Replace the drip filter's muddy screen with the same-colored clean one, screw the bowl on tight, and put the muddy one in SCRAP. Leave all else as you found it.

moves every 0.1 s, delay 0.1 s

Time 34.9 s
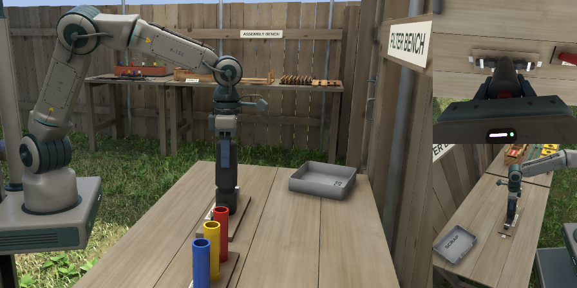C516 R509580494500600500492500400055e424497493

hold
hold
R500482500e495498499
R500463500e492496499
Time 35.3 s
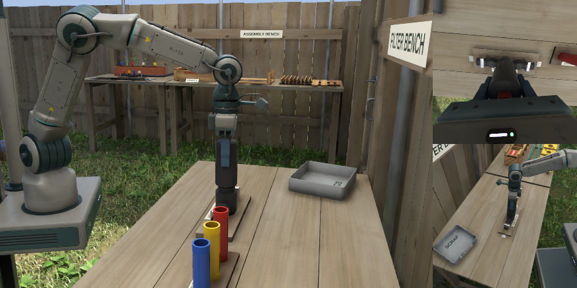C516 R508579495500600500492500400055e424497493

R499449499e491496499
R499448500e493497500
R497455502e494497502
R494465505e494496504
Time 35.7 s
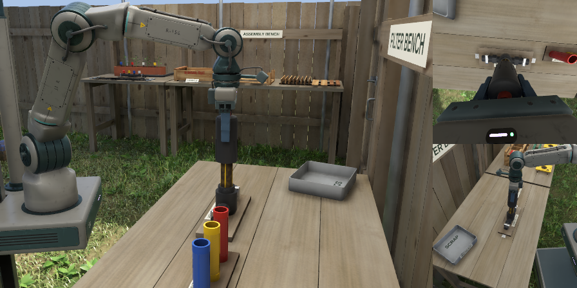C516 R508560495500600500492500400055e421495492

R488478512
R479489521
R470496531
R464500536
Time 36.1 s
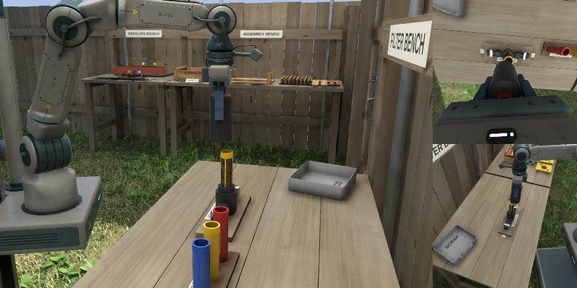C516 R503550500500600500492500400055e415492496

R464506535
R468514531
R477526522
R486538514
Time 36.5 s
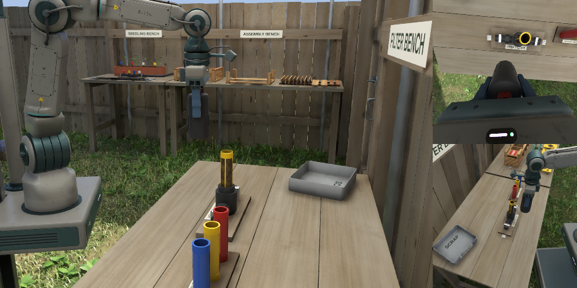C516 R488553514500600500492500400055e401485509

R494548506
R498553501
R500555500
R500555500
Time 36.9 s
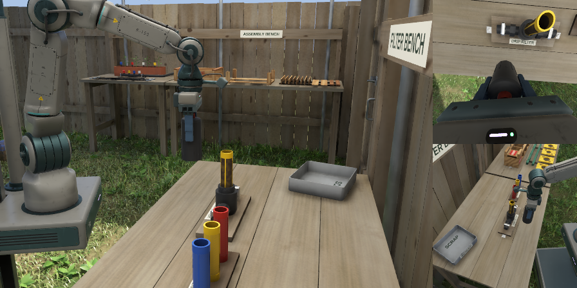C516 R485572517500600501492501400055e402486509

R500553500
R500550500
R500539500
R500526500e515508489
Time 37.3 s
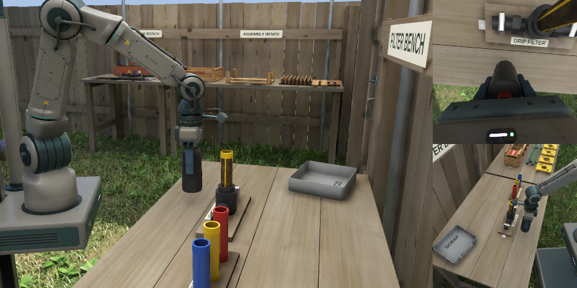C516 R485595517500600501492501400055e412489501

R500512500
hold
hold
hold
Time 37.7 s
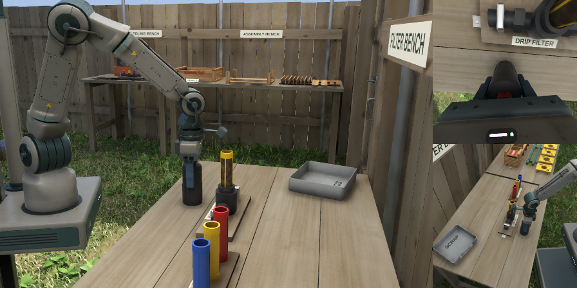C516 R485603518500600501492501400055e416492499

hold
hold
R500500500499500500517
hold
hold
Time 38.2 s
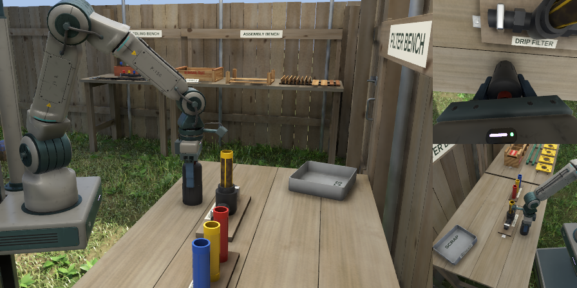C516 R485603518500600500492500400069e416492499

hold
R500491500
R500475500
R499461500
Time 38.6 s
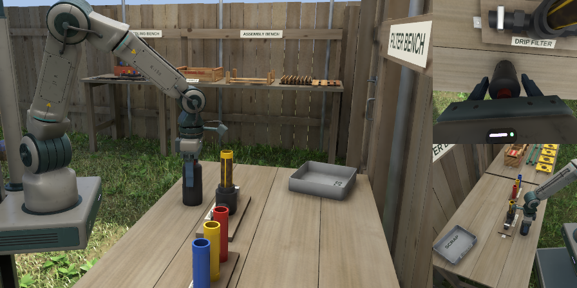C516 R485600517500600500492500400072e416491499

R499454499
R503457497498503498500
R508465494493508494500
R513475489488515489500
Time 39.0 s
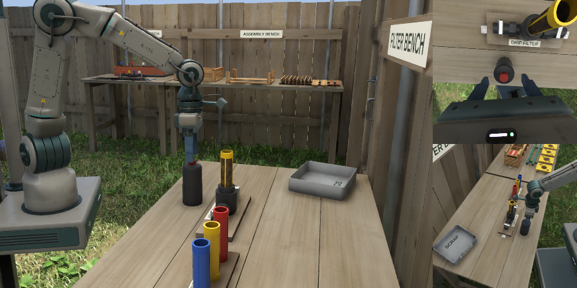C516 R486582517503600497488498401072e406487506

R518485484484520483500
R520492481482523478500
R520495481483524476500
R521496481484523474500
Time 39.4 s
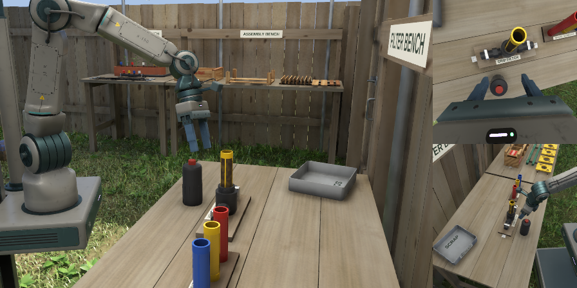C516 R493575510524593471457483411072e400485513

R523498479486521472500
R524504477488518473496
R524511475491515475500
R523517476493510481500e532510485
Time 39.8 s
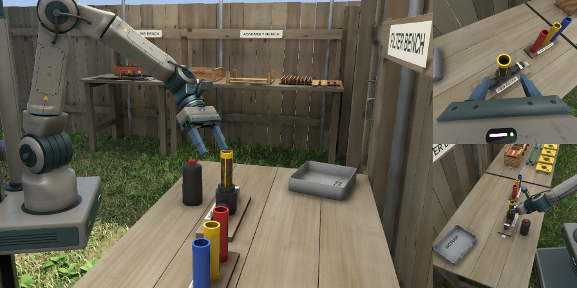C516 R503575501544571445428491431068e404486514

R519519479496506487500
R512516485498503493500
R505508493
R500501498500500499497
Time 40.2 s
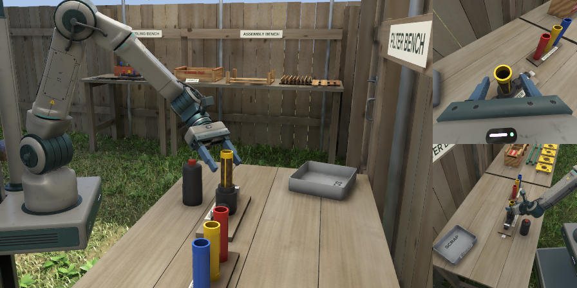C516 R510582493550560438422500437068e416490509

R499500500500500500500
hold
hold
hold
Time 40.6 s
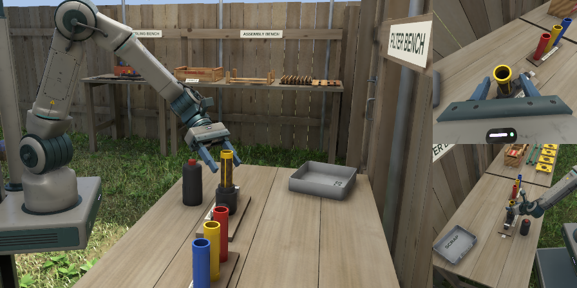C516 R510582493550560438422500437065e416490508

R501500500500500500491
R502500500500500500460
R501500500500500500460
R500500500500500500469
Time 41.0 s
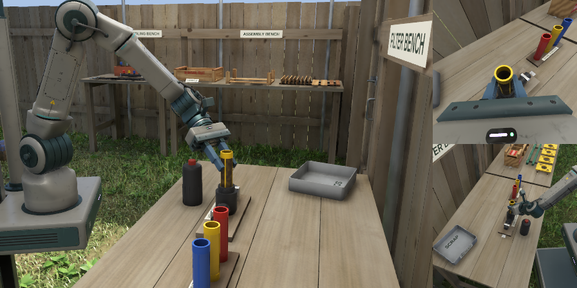C516 R510582493550560438422500437031e417490508

hold
R500497500
R500485500
R501473500
R503471502502501499500
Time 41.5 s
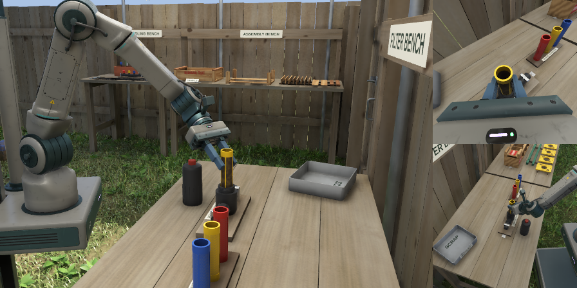C516 R510580493550560438422500437031e415489509

R508479505505503497500
R516492512511506493500
R524504518517509489500
R533511524523513487500
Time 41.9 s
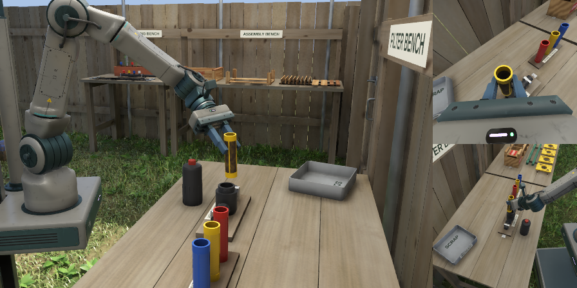C516 R514571496551563441420509441031e412488510

R539513528528515486500
R542514530530517485500e534517487
R542514530530518486500
R542514530531519488500
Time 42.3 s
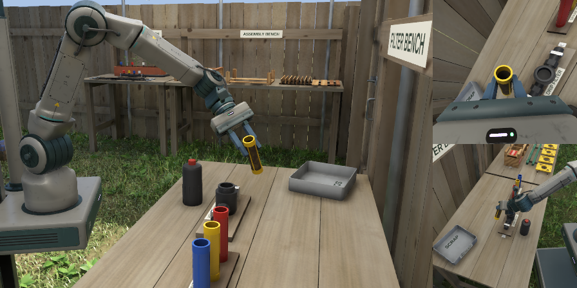C516 R529576507553572456415544470031e424494506

R542514531531519489500
R542514530531520490500
R542515530531520492500
R542516530531521493500
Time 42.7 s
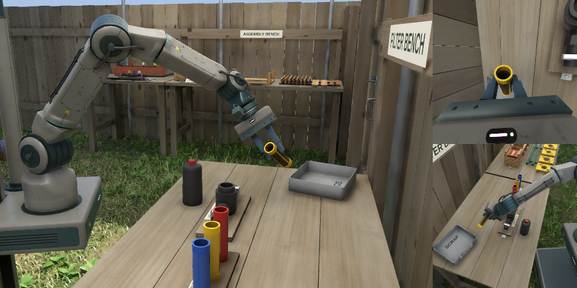C516 R547583520555579475422560518031e439503504

R542517530531521494500e534533497
R541519530531521496500
R542520528532521498500
R542520529532521499500
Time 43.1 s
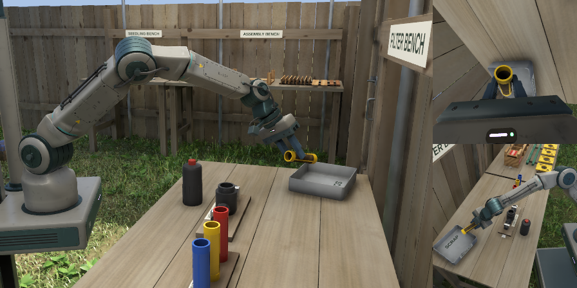C516 R565590534556582494440546565031e454517503

R541519528530520500500
R535517525526517501500
R527513519521514502500
R515507510512508501500
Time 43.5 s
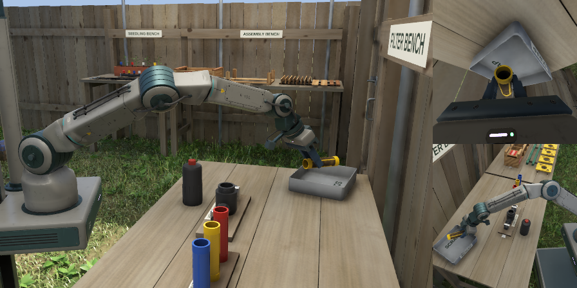C516 R581599546557581514463511592031e467536507

hold
hold
hold
R503512502
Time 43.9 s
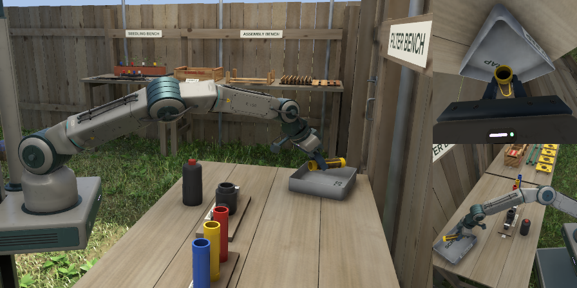C516 R585600549557580518470500595031e469541508

R505523504
R506529504
R504525502
R502519502
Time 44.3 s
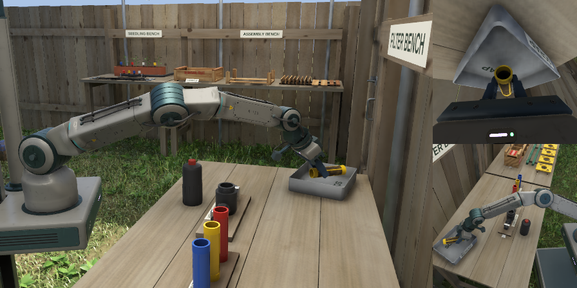C516 R587608550557580518469500595031e472545510

R500514501
R500506500
hold
hold
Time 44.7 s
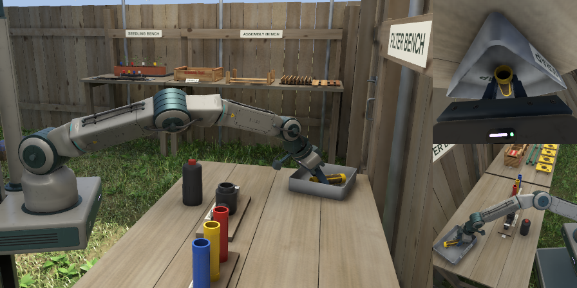C516 R587615551557580518469500595031e473548511

hold
R500500500501500500517
hold
hold
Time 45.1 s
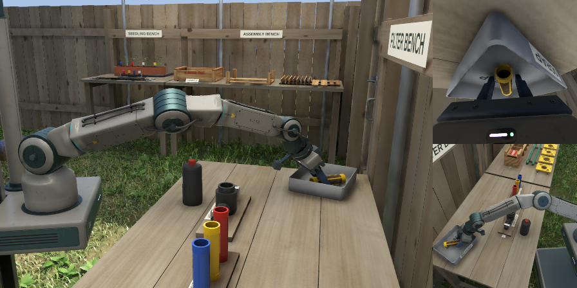C516 R587614551557580519469500595048e473549510

hold
R498491500
R495474499
R491459497499499500500e491477492
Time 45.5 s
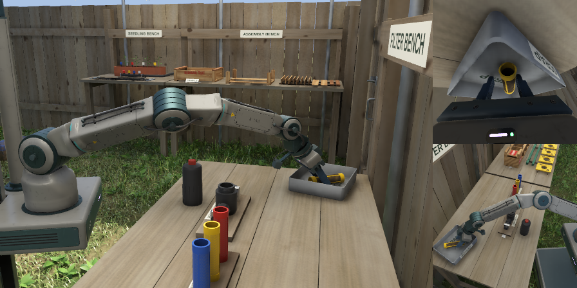C516 R587612551557580519469500595048e472548510

R489454495498498500500
R486461487497496501500
R481470477494492502500
R475479465492489502500
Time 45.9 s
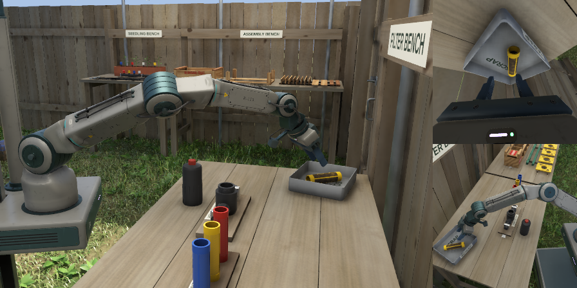C516 R582595547556581518465503594048e468537506

R472485458490487503500
R470489454489485503500
R469491453489484504500
R469490453489484504500
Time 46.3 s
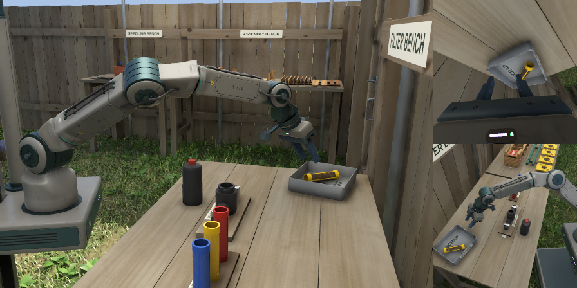C516 R570589528549586516447515583048e459528493

R469490453490484504500e477490469
R469490453490484504500e477492470
R469491452490484504500
R470490453491483504500
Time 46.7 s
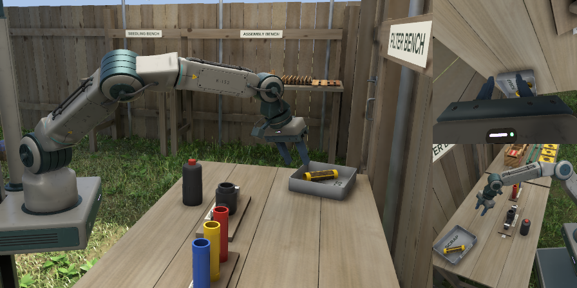C516 R557585508540591513428522566048e449522480

R469491453491483504500
R469492451491483505500
R469493452492483505500
R469494452493483505503
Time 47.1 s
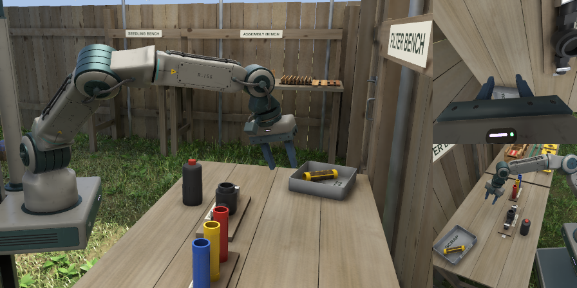C516 R543581487531595510413524542048e439519470

R469496452493483505500e480502479
R469497452493482505500e480504479
R469498452493482505500e481504481
R468498452494482505503
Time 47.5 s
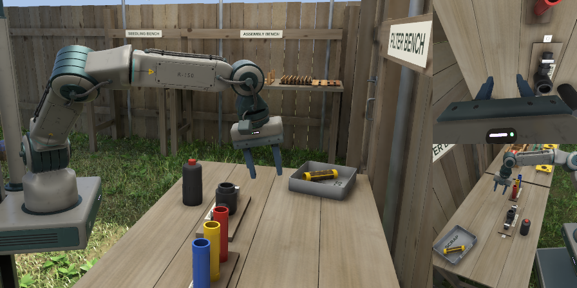C516 R530579466522597507403520516051e430520461

R468499452494482506500
R469501451495482506500
R469502451495482506500
R468502452496482506505
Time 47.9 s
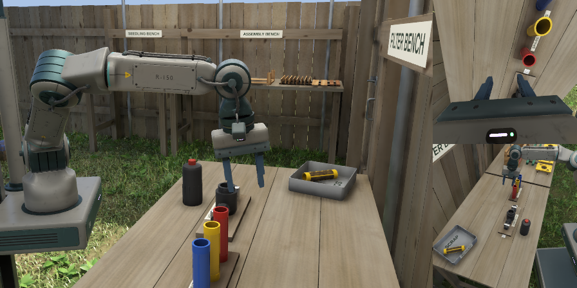C516 R517579445512599504401512488054e423521454

R468502452496482506500
R471503455496483505500
R475503462497485505500e492510489
R483501475498490504500
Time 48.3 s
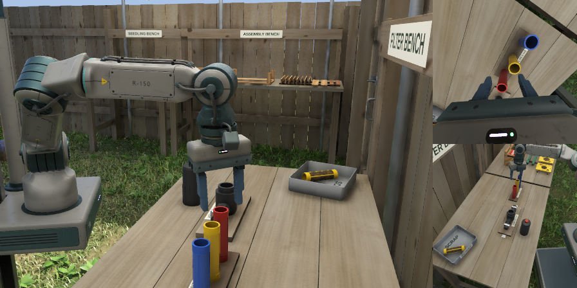C516 R504580425503600501407503463059e418524449

R493501489
R499500498
R500500501500500500500
R500500500
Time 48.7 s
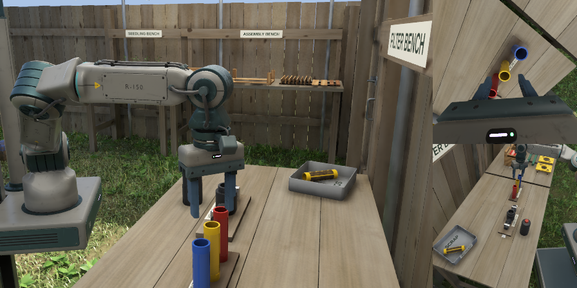C516 R501580421500600500409500458059e417526447

R500507501
R500522501
R500531501500500500497
R500532501
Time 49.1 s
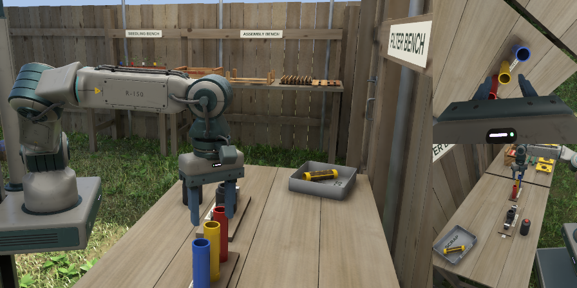C516 R501586421500600500410500457059e416527446

R500523502
R500511501
hold
hold
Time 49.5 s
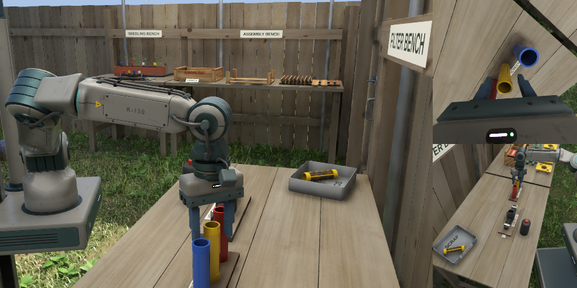C516 R501594422500600500410500457056e415530444

R500500500500500500473
hold
hold
R500500500500500500496
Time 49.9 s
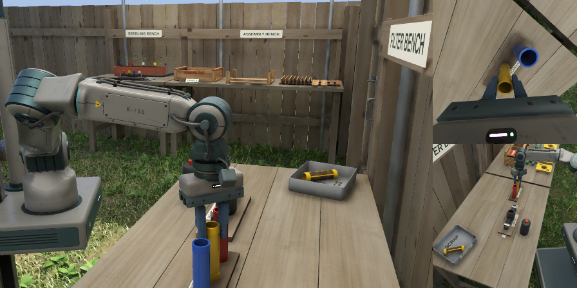C516 R501594421500600500410500457031e415530444

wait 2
R500484500
R499469501e500492505
R497463504500499500500
R493467507500498500500
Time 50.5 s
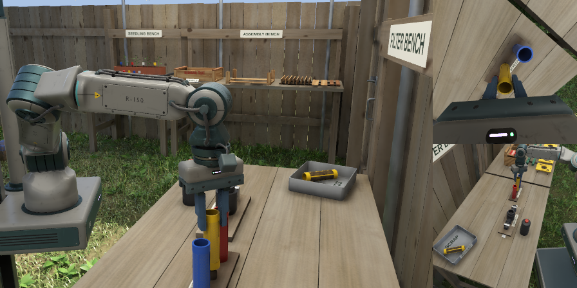C516 R501586422500600500410500457031e415528445

R486473514500495500500
R480478523500493500500
R477480530500491500500
R479481536500488500500
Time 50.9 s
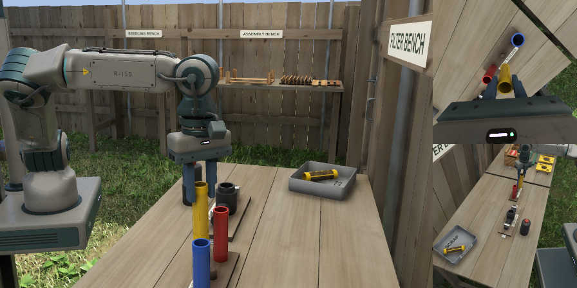C516 R494575429500600500413500450031e409520448

R488484542500485500500e482483510
R498487546500482500500e494490508
R509490547500480501500
R516492548500479500500
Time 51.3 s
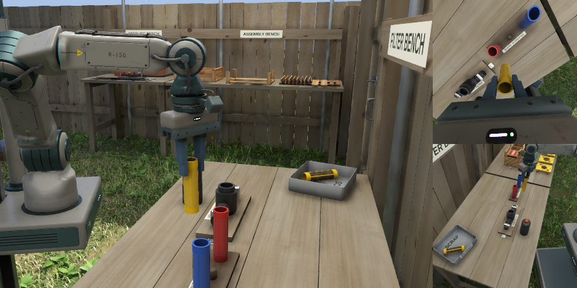C516 R490569447500600500427500431031e401512453

R519493548500479500500
R519492548500479500500
R519492548500479500500
R519492548500478500500e525503507
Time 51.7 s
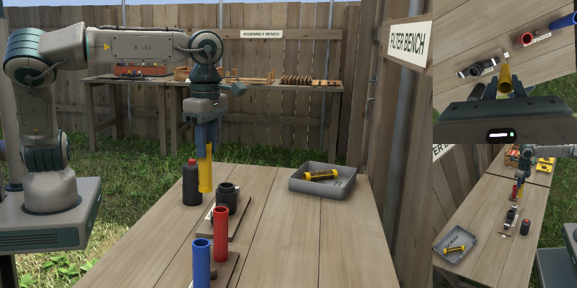C516 R498565468500600499452499412031e409511457

R519493548501478500500e527505508
R518493546501480500500e527505511
R516493542500482499500
R512495533500485499500
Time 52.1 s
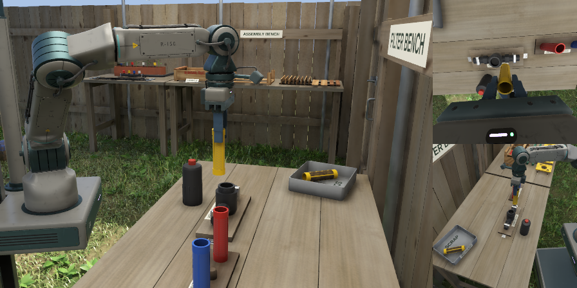C516 R506562488500600500481500402031e420513461

R507497518500492500500
R503499506
hold
hold
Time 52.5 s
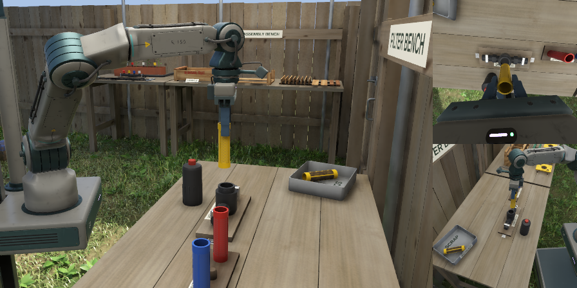C516 R509561495500600500492500400031e426513465

hold
hold
R502514500
R504528500
R504531500
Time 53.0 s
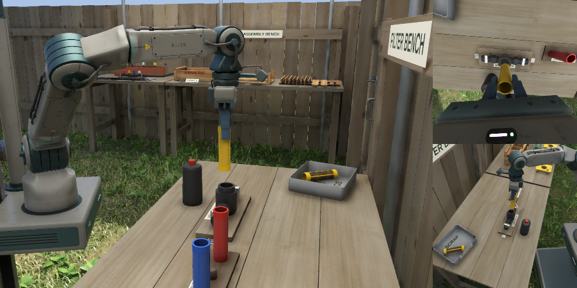C516 R509565495500600500492500400031e426514464

R502524500
R500518500
R500515500
R500514500e502507494
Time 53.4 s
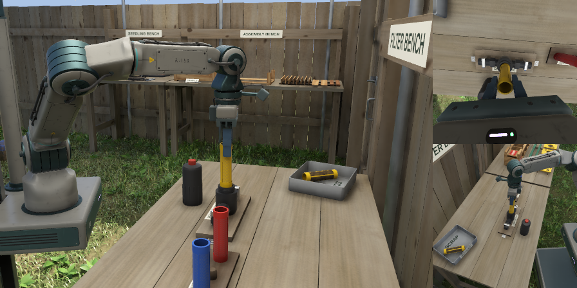C516 R510575495500600500492500400031e427517462

R500515500
R500510500
R500503500
hold
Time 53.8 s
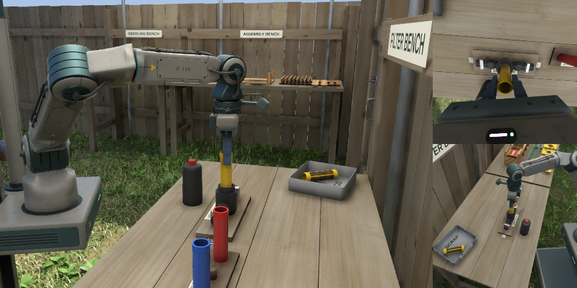C516 R510580495500600500492500400031e428519460

hold
R500500500500500500531
hold
hold
hold
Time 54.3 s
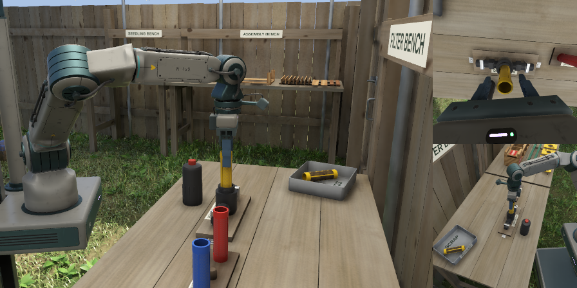C516 R510580495500600500492500400062e428519460

R500492500500500500505
R500478500
R497470502500500500503
R493472506
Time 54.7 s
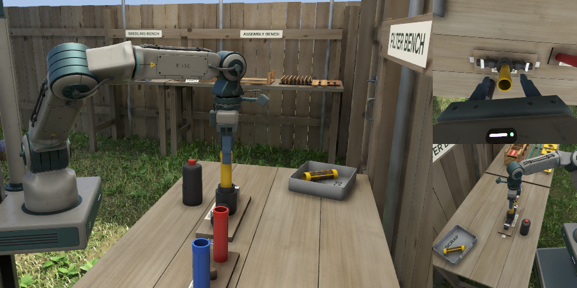C516 R510576495500600500492500400067e428518461

R487481512
R480491519
R472499526
R466503531
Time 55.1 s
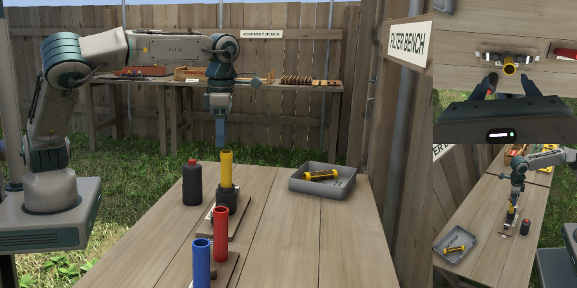C516 R505568499500600500492500400070e423512464

R466508532500499500503e482489502
R469517530e487493500
R475524524500500500503e492496499
R481525518e496499500
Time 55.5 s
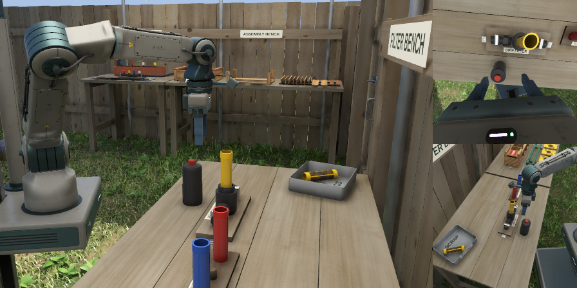C516 R490571512500600500492500400073e416507465

R488519512e499500500
R494509505
hold
R500500500
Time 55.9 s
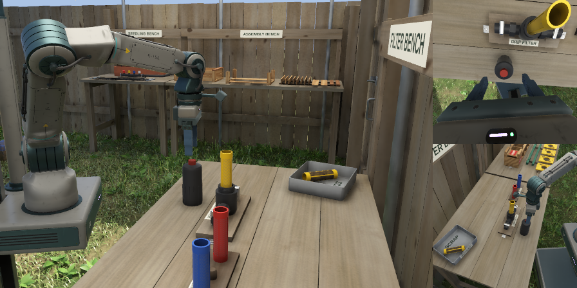C516 R484579518500600499492499400076e414507465

hold
hold
R501514500
R501530500500500500497
R501540500
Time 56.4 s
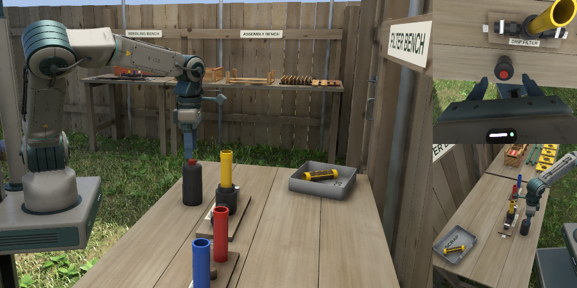C516 R485583517500600500492500400076e415507464

R500541500
R500537500
R500530500
R500517500
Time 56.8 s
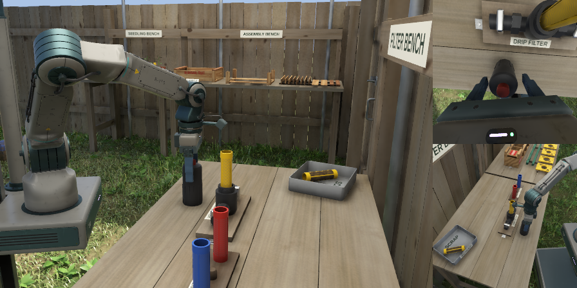C516 R485600517500600500492500400075e421511463

hold
hold
R500499500500501500460
R500500500500500500460
